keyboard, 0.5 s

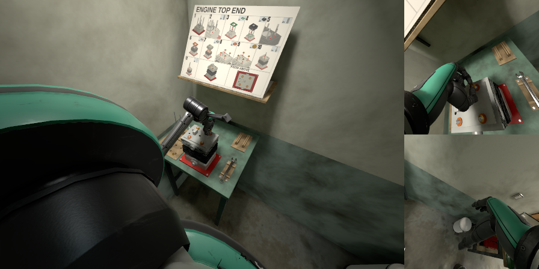R 576 147 -108, 0 100 0, 68 0 73, 96, tips 15 -12 123, 21 106 124, 4 106 125, -13 107 122, -28 104 102. L 31 441 456, 0 100 1, -38 0 -92, 2, tips 18 -34 106, 19 -58 108, 6 -44 64, -10 -42 57, -22 -41 52. Base. Head 43 45. Camera 640, 0 71 70, 100 1 0

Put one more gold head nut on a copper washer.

L> d1 f6 x1
